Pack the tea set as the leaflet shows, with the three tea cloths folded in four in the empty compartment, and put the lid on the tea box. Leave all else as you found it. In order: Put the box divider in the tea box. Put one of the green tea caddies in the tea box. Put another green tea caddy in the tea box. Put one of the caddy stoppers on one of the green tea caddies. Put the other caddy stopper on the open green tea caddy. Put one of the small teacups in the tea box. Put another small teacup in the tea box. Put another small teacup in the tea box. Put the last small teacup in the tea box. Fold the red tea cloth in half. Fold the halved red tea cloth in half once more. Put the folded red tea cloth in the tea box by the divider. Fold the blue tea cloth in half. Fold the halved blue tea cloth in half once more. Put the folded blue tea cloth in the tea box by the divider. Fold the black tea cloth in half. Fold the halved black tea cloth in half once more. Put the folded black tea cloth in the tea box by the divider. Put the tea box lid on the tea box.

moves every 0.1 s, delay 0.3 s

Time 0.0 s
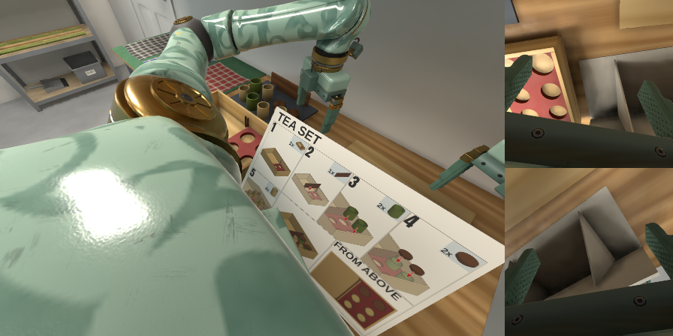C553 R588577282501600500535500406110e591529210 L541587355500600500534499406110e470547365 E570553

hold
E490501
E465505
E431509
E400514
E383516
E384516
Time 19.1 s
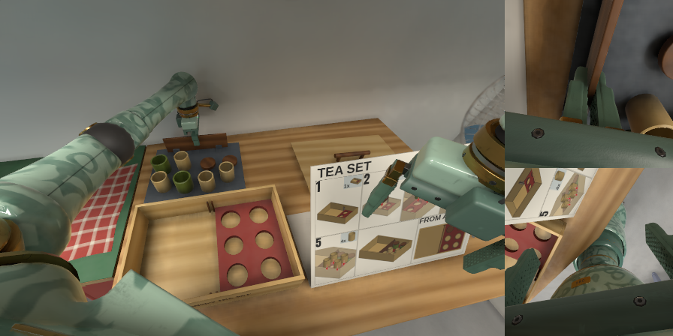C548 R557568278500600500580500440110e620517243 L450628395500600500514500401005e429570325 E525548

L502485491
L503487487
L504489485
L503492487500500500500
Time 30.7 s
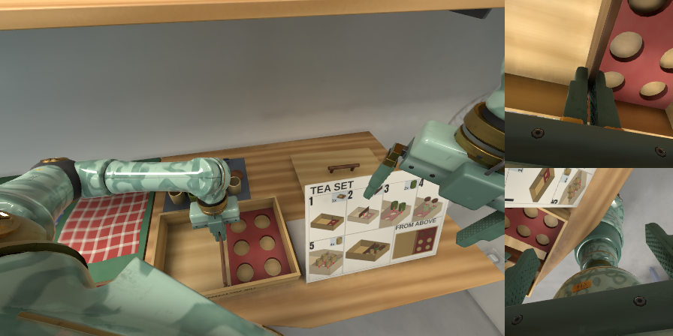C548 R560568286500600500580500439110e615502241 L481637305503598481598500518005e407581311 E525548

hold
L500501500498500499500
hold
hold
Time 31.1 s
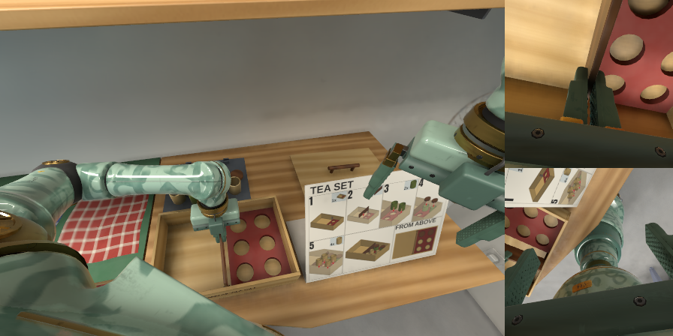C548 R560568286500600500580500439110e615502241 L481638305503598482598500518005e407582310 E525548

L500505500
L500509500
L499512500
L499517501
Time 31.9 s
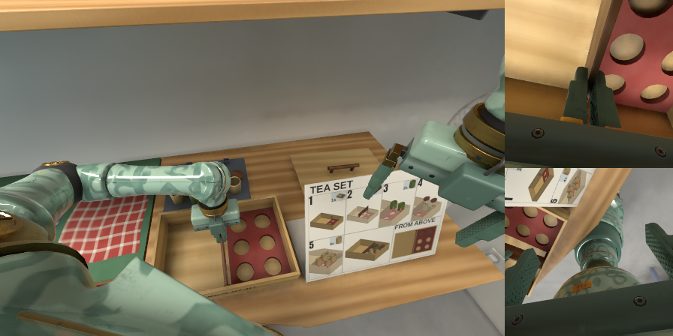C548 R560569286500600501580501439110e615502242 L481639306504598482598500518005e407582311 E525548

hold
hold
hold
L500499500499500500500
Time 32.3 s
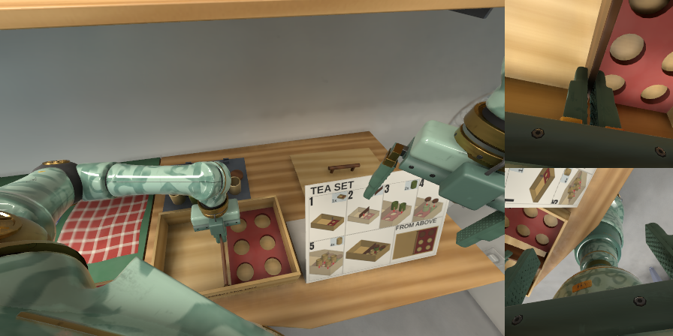C548 R560568286500600500580500439110e615502241 L481639306504598482598500518005e407582311 E525548

L500498500
L500496500498500499500
L500495500
L500496500498500500500
L500499500499500500500
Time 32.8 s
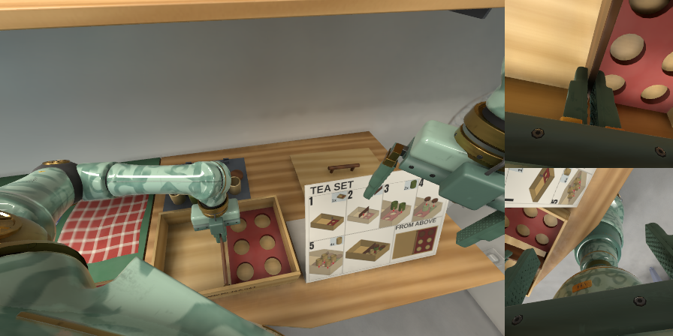C548 R560568286500600500580500439110e615502241 L481639305504598482598500518005e407582310 E525548

hold
hold
hold
hold
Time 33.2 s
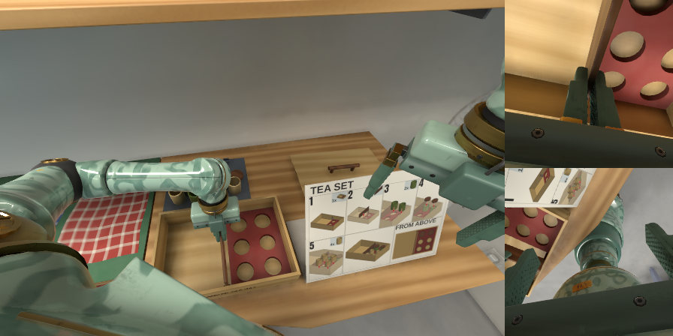C548 R560568286500600500580500439110e615502241 L481638306504598479598500518005e407581311 E525548

hold
L500500499
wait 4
L500500499500501500500
L500500499499501500500
L500501500498500500500
L500502500
L500504500498500499500
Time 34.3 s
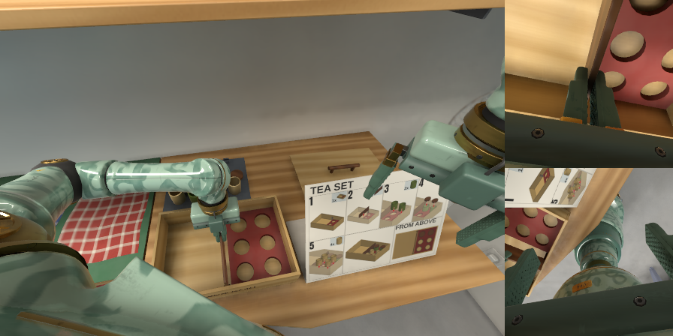C548 R560568286500600500580500439110e615502241 L482638305504598479599499517005e407581311 E525548

L500504500497500499500
hold
hold
hold
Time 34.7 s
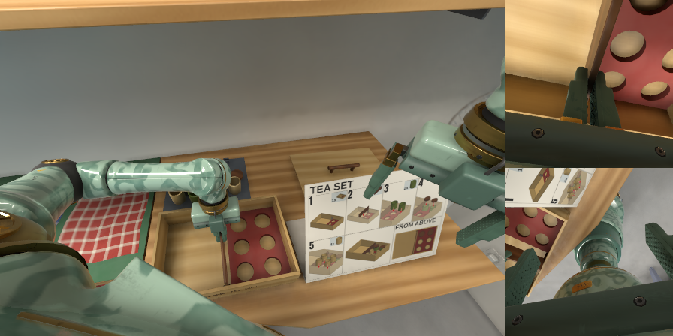C548 R560568286500600500580500439110e615502241 L482639306505597478599499517005e407582311 E525548

L499499501498500500500
L500497501
L500497501498500500500
hold
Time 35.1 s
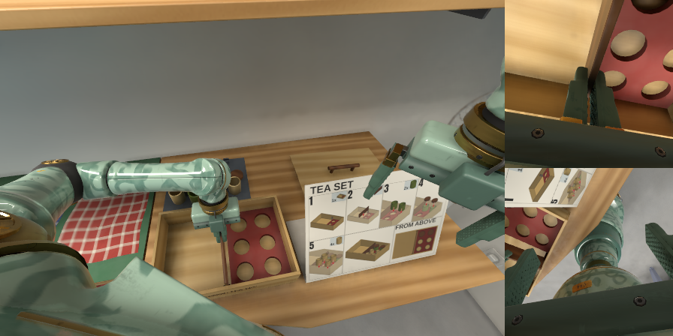C548 R560568286500600500580500439110e615502241 L482639305505597476599500517005e407581311 E525548

hold
L500500500501501500500
hold
hold
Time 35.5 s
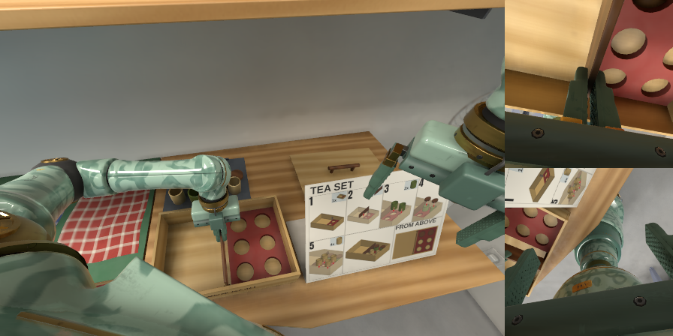C548 R560568286500600500580500439110e615502241 L482638306505596474598500517005e407581311 E525548

hold
L500499500500501499500
hold
L500499500
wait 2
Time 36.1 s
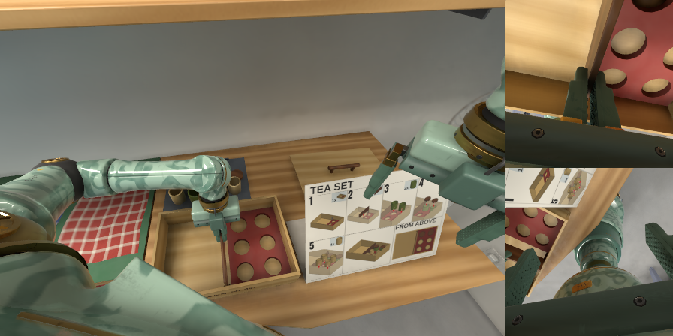C548 R560568286500600500580500439110e615502241 L482638305505596474599499516005e407581311 E525548

L500501500
L500502500499500500500
L500504501
L499505501498500500500
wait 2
L499503502
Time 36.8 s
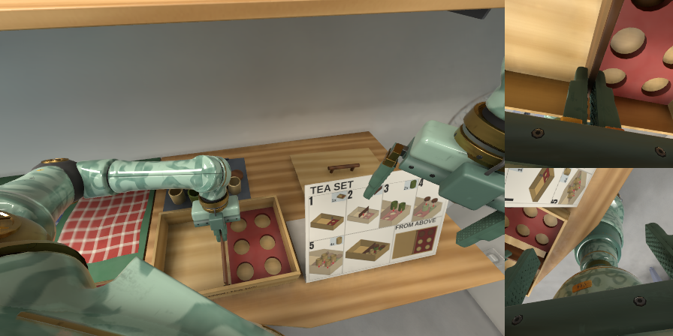C548 R560568286500600500580500439110e615502241 L482638306505597474599499516005e407582311 E525548

hold
hold
hold
hold
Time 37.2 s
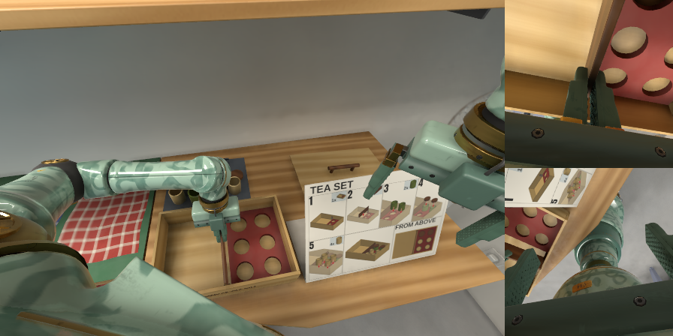C548 R560568286500600500580500439110e615502241 L482639306505596473599499516005e407582311 E525548

hold
hold
hold
L498503502498500500500
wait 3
L499501502
L499500501
L499499501
L499498501
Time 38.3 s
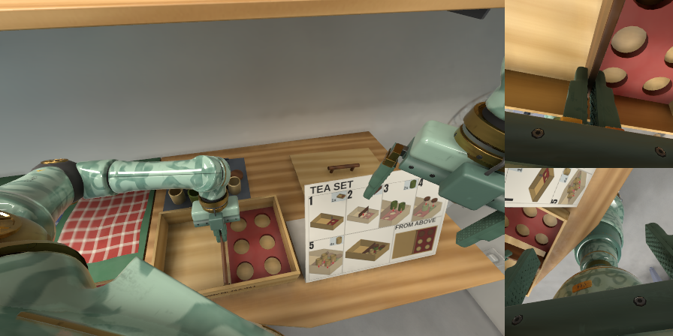C548 R560568286500600500580500439110e615502241 L482639306505596472599499516005e407581311 E525548

L499498501500499500500
hold
hold
L500499500
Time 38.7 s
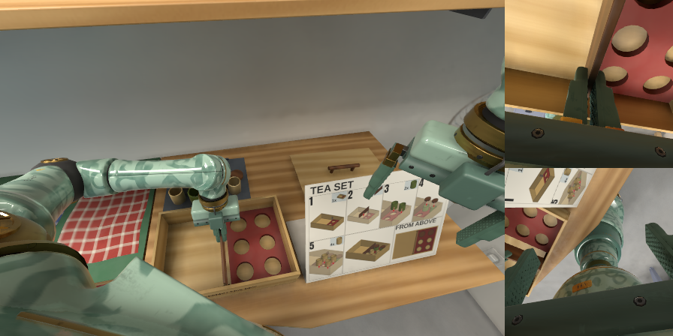C548 R560568286500600500580500439110e615502241 L482638305505596471599499516005e407581311 E525548

L500498500
hold
L499498499501500500500
hold
hold
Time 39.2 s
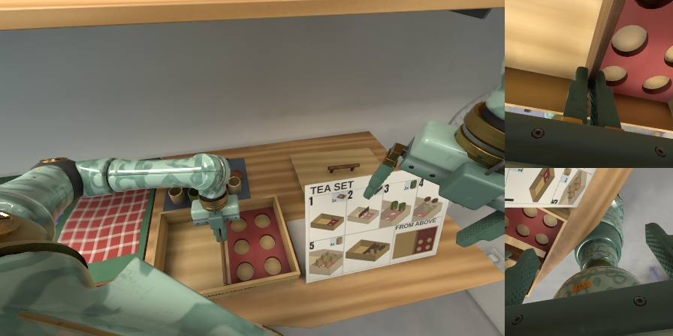C548 R560568286500600500580500439110e615502241 L482638305505596471599499517005e407581311 E525548

hold
L500500500
L501501500499500500500
L500501500498500500500
L500501500498500500500
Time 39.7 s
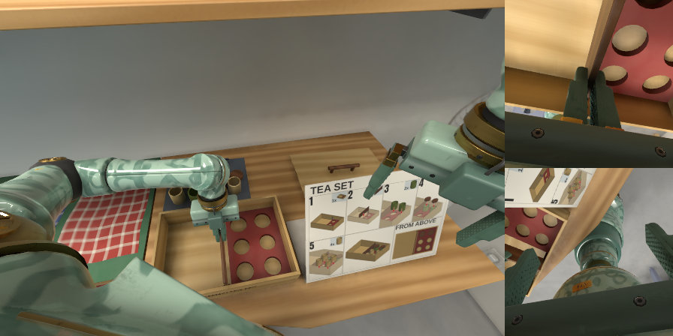C548 R560568286500600500580500439110e615502241 L481637305505596472599499517005e407581311 E525548

L500502500498499500500
L500502500498499499500
L500501500
hold
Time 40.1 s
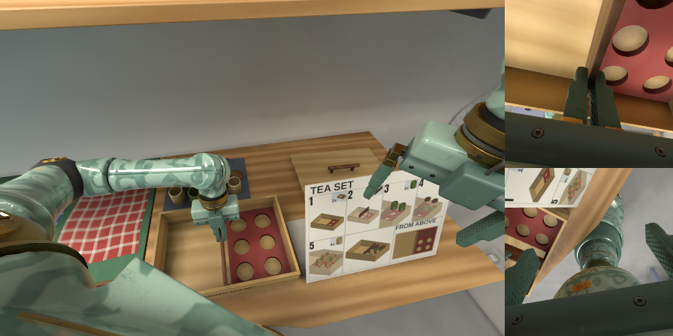C548 R560568286500600500580500439110e615502241 L482638305505595470599500517005e407581311 E525548

L500500500
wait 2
L500502500
L500504499500501500500
L500505499
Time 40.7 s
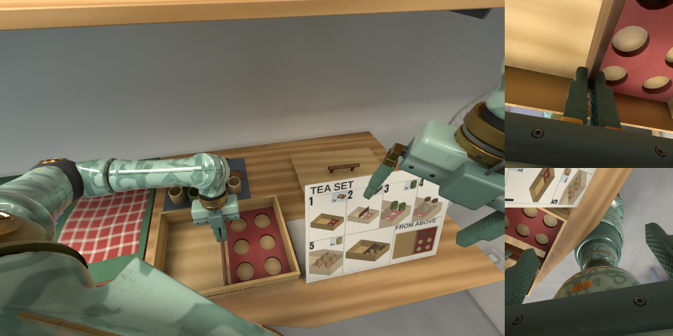C548 R560568286500600500580500439110e615502241 L482639306506595469598499517005e407581311 E525548

L500505499
L500506500
L500506500
L500504500
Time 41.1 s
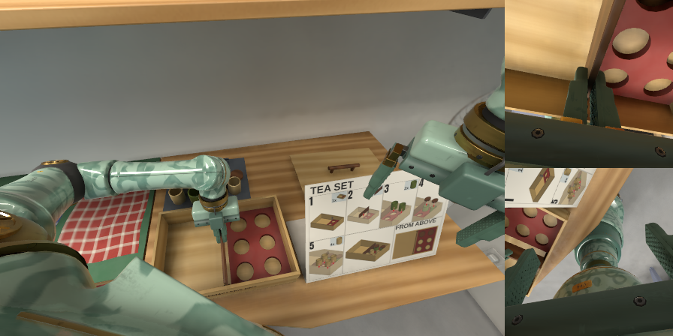C548 R560568286500600500580500439110e615502241 L482641305506595468599499516005e407582310 E525548

hold
hold
hold
L499503499
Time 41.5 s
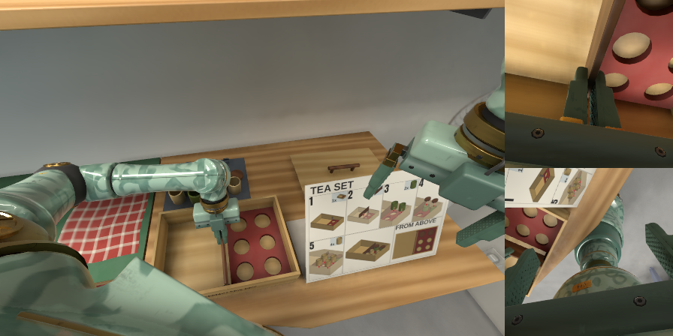C548 R560568286500600500580500439110e615502241 L482643306506595469599499516005e407583310 E525548

L500506499
L500508499
L500509499
L500510499
L500509499
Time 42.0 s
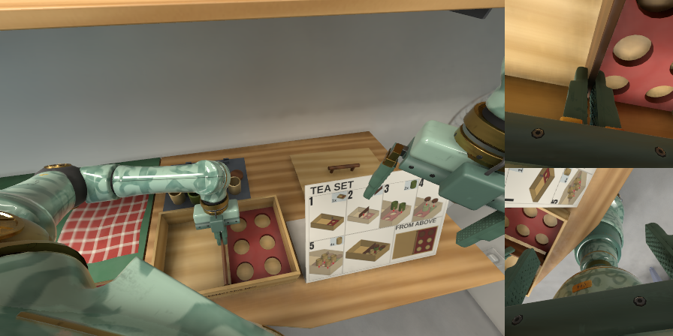C548 R560568286500600500580500439110e615502241 L482645305506595468599499516005e408584309 E525548

L500508499
L500507499
L500505499
L500504499
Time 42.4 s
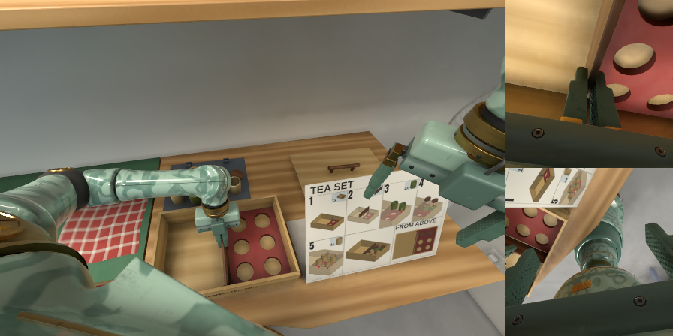C548 R560568286500600500580500439110e615502241 L482649305506595468599499517005e408586308 E525548

hold
hold
L500502499501500501519
hold
hold
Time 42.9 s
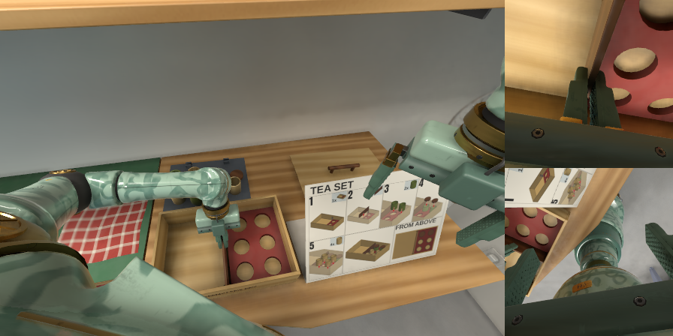C548 R560568286500600500580500439110e615502241 L482650306506594468599499516005e408586308 E525548

hold
hold
hold
hold
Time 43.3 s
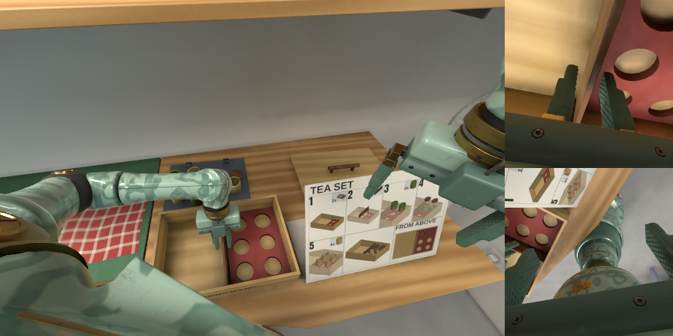C548 R560568286500600500580500439110e615502241 L482651305505595468599500516024e409587308 E525548

hold
hold
L499496501
L499492502500500499504
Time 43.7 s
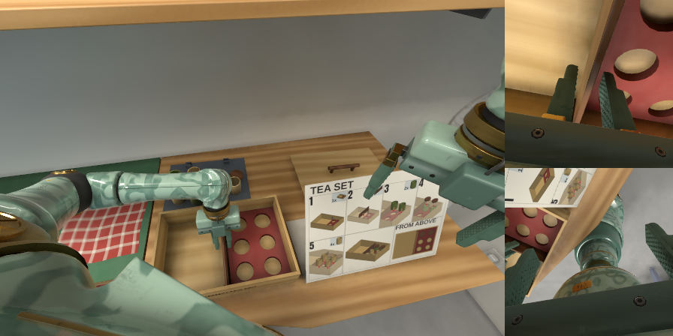C548 R560568286500600500580500439110e615502241 L482651305505595469599500516024e409587308 E525548

L499485505e497495501
L498480507500501499508
L497478510501503500500
L495478513502506500505
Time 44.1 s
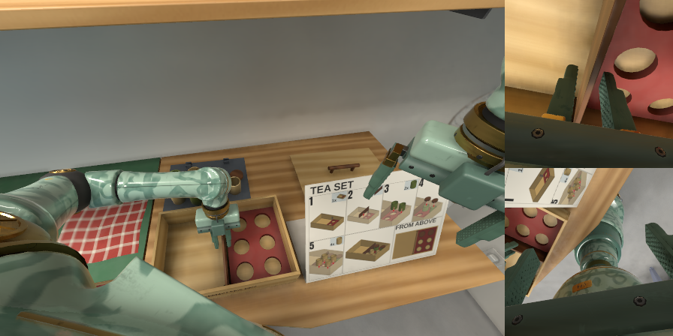C548 R560568286500600500580500439110e615502241 L481649306506595469599499516028e408585308 E525548

L493481516504509500500
L492485517505512501505
L491488518506514501500
L490490519507514500504
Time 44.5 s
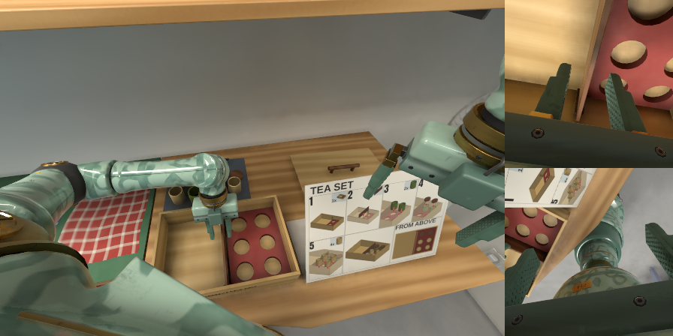C548 R560569286500600500580500439110e615502241 L480640311505595470599498510037e407580311 E525548

L490492518506514500500
L490494517505515500500
L490496516504515499500
L490498515503515499505
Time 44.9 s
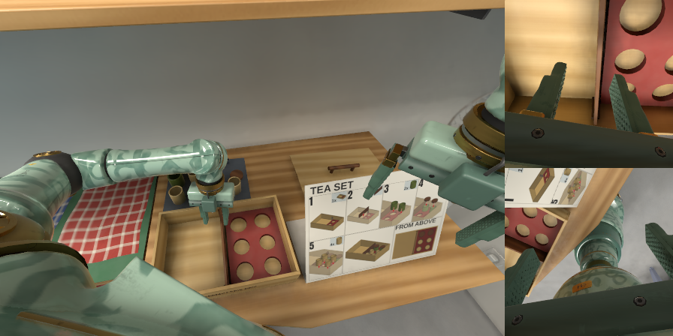C548 R560569286500600500580500439110e615502241 L476635319499598479600498490046e406577313 E525548

L490500514502516499500
L489500514502516498503
L489500514502515498500
L489500515502515499500
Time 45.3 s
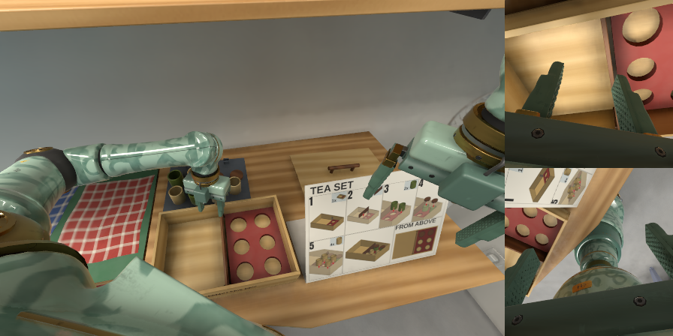C548 R560569286500600500580500439110e615502241 L472634325497599485595498468051e404575312 E525548

L490501515502516499500
L491500514502516498505
L490500514502515498500
L490500514502515498500e496502495
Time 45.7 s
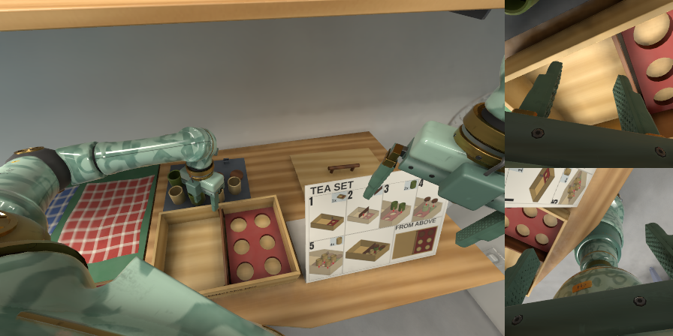C548 R560569286500600500580500439110e615502241 L467634332496599488585497447054e402574311 E525548

L490501514502516499500
L490501514502516499505
L490500515502516498500
L490500514502515498500
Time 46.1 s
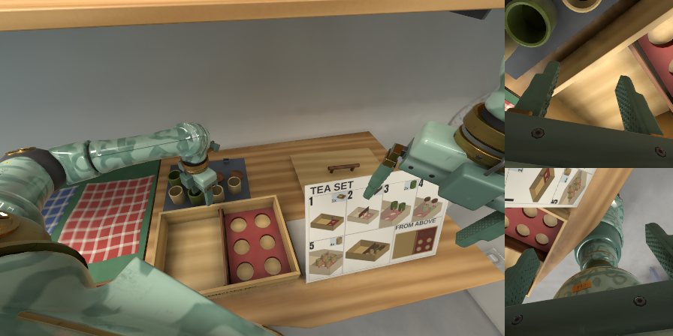C548 R560569286500600500580500439110e615502241 L463634338497600492571497429059e400575310 E525548

L490500514502515498500
L490500514503516499505
L490501514502516498500
L491503514502515498500
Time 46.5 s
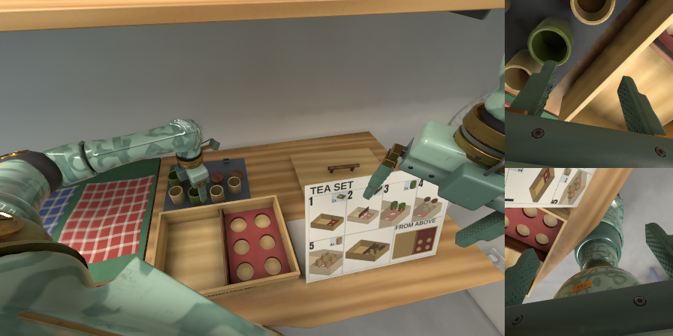C548 R560569286500600500580500439110e615502241 L459635344498600495553497415064e399574308 E525548

L491507514502513499500
L492512513501512500500
L493515512500511500500
L495515510500509500500
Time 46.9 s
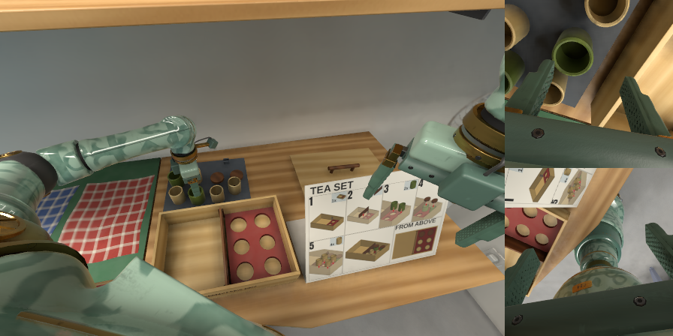C548 R560569286500600500580500439110e615502241 L455636350500600499532499405069e398574307 E525548

L497511507501505500500
L498507504501503500500
L498503502
hold
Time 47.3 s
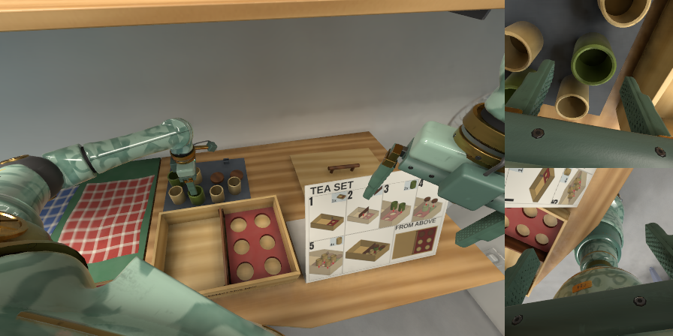C548 R560569286500600500580500439110e615502241 L452642355500600499518499402069e400577307 E525548

hold
hold
L501501498
L502503497
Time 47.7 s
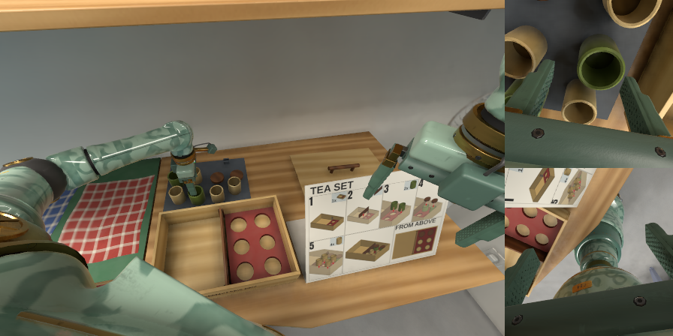C548 R560569286500600500580500439110e615502241 L452643356500600500516500401069e400577307 E525548

L502507495
L502511493
L502515493500500499500
L502517495
L501516497
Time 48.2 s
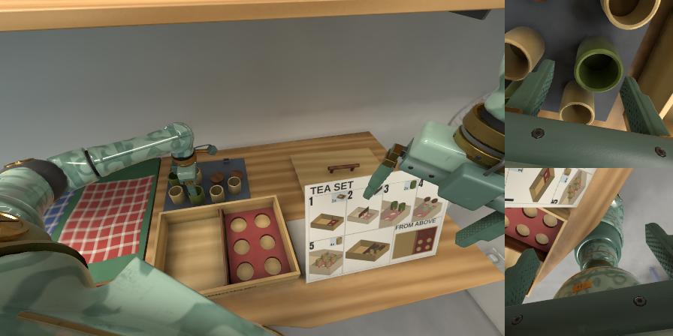C548 R560569286500600500580500439110e615502241 L452645355500600500516500401069e400578307 E525548

L500515498
L500511500
L500506500
L500502500
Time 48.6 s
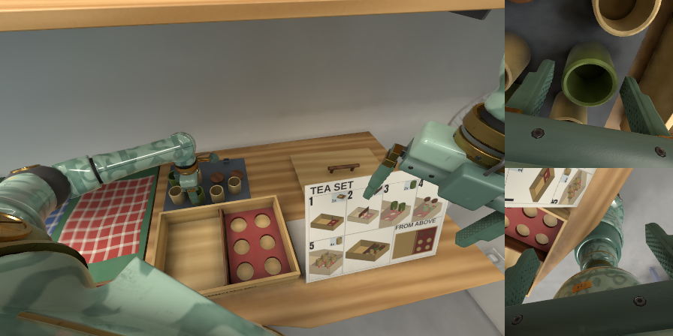C548 R560569286500600500580500439110e615502241 L453652353500600500516500401069e401581305 E525548

hold
hold
hold
L499500499500500500495
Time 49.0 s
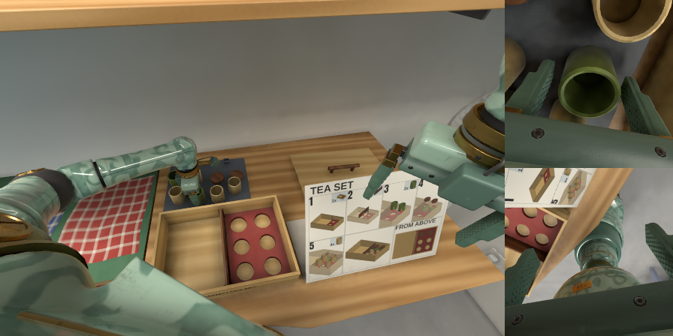C548 R560569286500600500580500439110e615502241 L453655353501600500516500401069e402582305 E525548

hold
L500500500500500500495
L500499500
L500499500500500500495
hold
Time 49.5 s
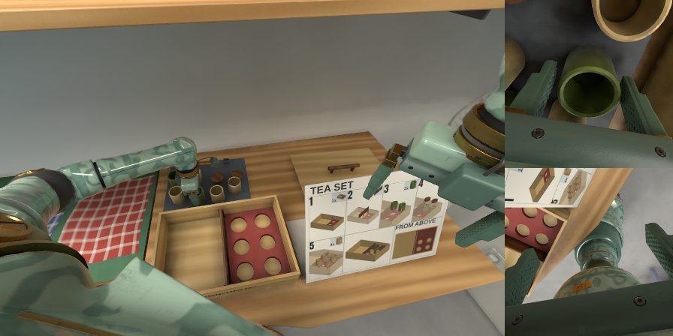C548 R560569286500600500580500439110e615502241 L453655353501600500516500401060e401582305 E525548

L500500499500500500495
hold
hold
hold
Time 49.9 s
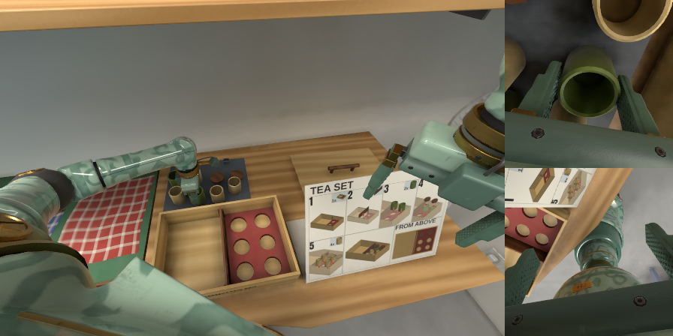C548 R560569286500600500580500439110e615502241 L453655353501600500516500401053e401582305 E525548

L500500500500500500495
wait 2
L500497500
L500493500
L500486500
L501479499
L502472499500501500500
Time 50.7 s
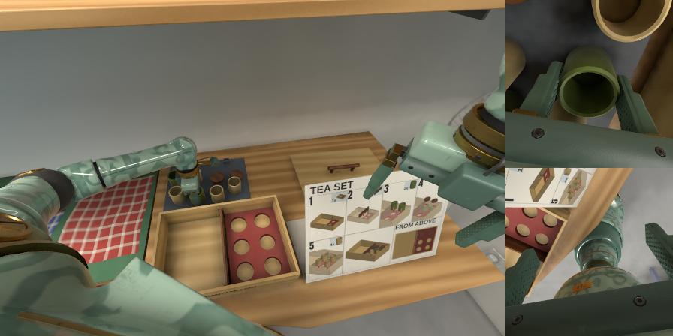C548 R560569286500600500580500439110e615502241 L453654353500600500516500401053e401582305 E525548

L503467498500502500500
L506464497500504500500
L510465495500505501500
L518471492500507500500
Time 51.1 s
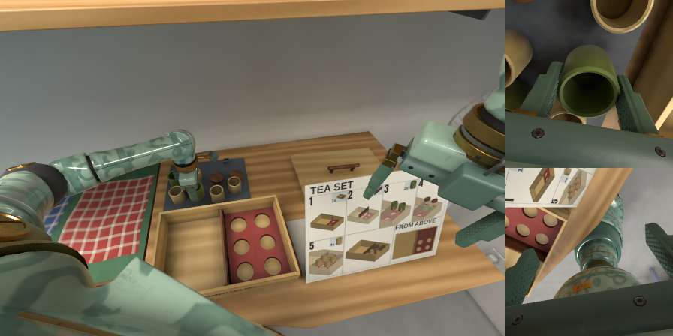C548 R560569286500600500580500439110e615502241 L453645353500600500515500401053e399577306 E525548

L525480490499510500500
L533489487499512500500
L539495486500514500500
L541498485500515500500
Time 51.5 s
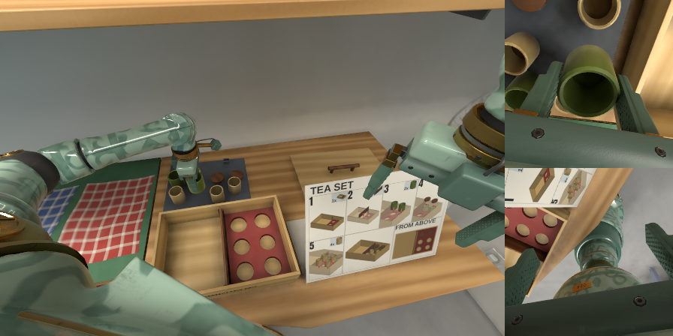C548 R560569286500600500580500439110e615502241 L459632350500600501507501400053e400574310 E525548

L542499485500514500500e530516511
L542499484500514500500e532516510
L542499484500515499500
L541499484500515499500
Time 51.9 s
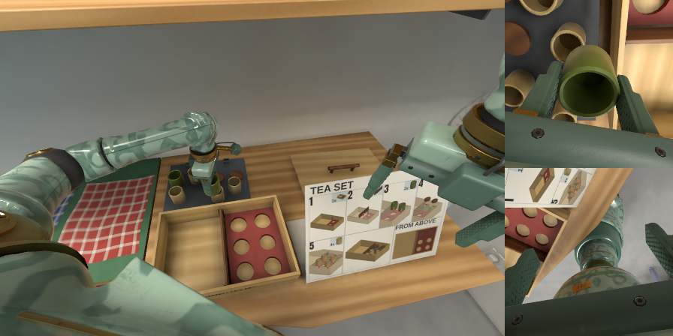C548 R560569286500600500580500439110e615502241 L475630344500600500486500401053e411579315 E525548

L541500485500515500500
L539502485500514500500
L536505486500512500500
L530511488500510499500
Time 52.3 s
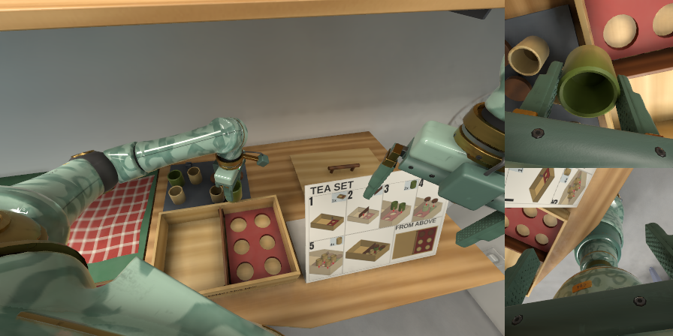C548 R560569286500600500580500439110e615502241 L493629338500600500465500406053e425583319 E525548

L524517491500509499500e523517493
L517522493500507500500e518518489
L511524495500504500500
L506524497500502500500
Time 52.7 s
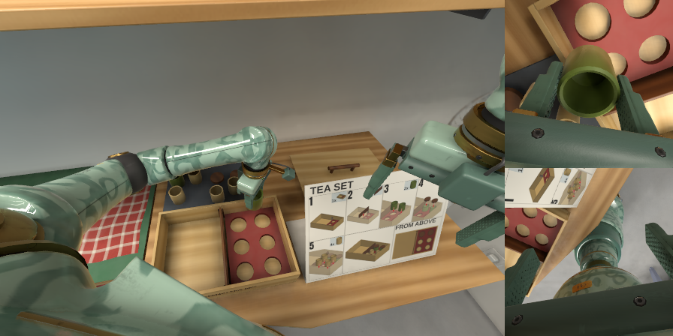C548 R560569286500600500580500439110e615502241 L507633333500600500450500414053e437588319 E525548

L503522498
L500519499
L500516499
L500511500
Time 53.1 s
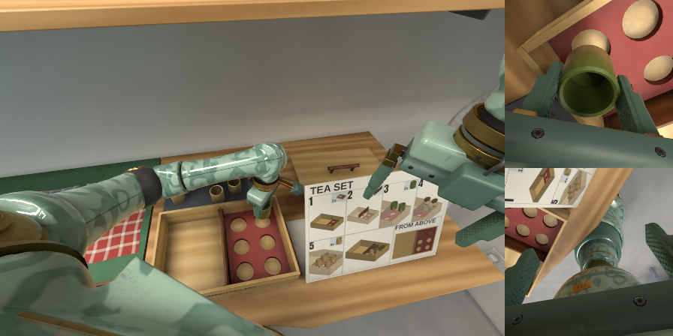C548 R560569286500600500580500439110e615502241 L511643331499600500445500417053e441594315 E525548

L500507500
hold
L499500500
hold
